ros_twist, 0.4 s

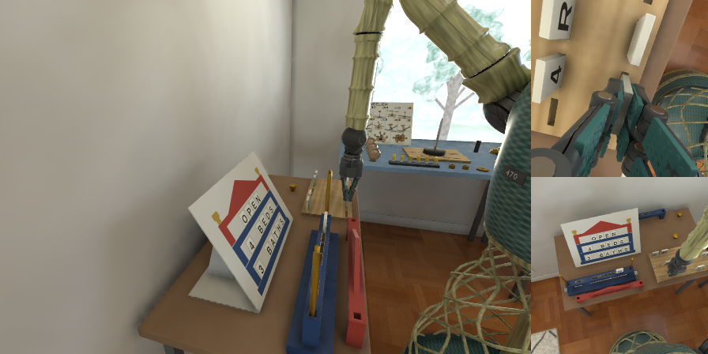R 474 -346 55, -1 0 -100, -99 16 1, 7. Camera 670 581 515, 13 -91 -39, -99 -13 -2

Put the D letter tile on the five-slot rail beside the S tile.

twist: {linear: {x: 0.004, y: 0.103, z: 0.093}, angular: {x: 0.00, y: 0.00, z: 0.00}}
gripper: {position: 0.000}
